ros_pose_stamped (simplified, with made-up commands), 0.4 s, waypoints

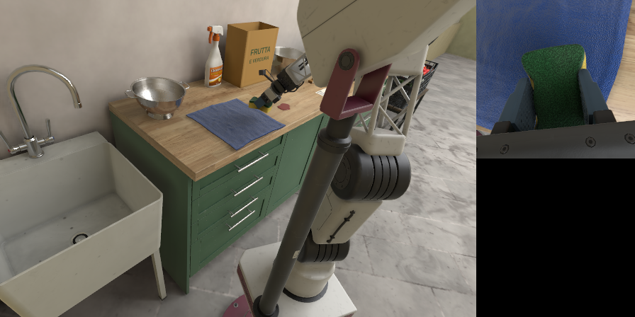R 681 -40 1087, 41 45 -79, 73 -68 -1, 48. Camera -385 516 1639, 73 -33 -60, -33 -94 12
pose: {position: {x: 0.6808, y: -0.0398, z: 1.0875}, orientation: {x: -0.868, y: -0.379, z: -0.292, w: 0.133}}
gripper: {position: 0.0482}

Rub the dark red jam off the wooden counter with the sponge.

pose: {position: {x: 0.7337, y: -0.1266, z: 1.0846}, orientation: {x: -0.907, y: -0.274, z: -0.306, w: 0.092}}
gripper: {position: 0.0467}
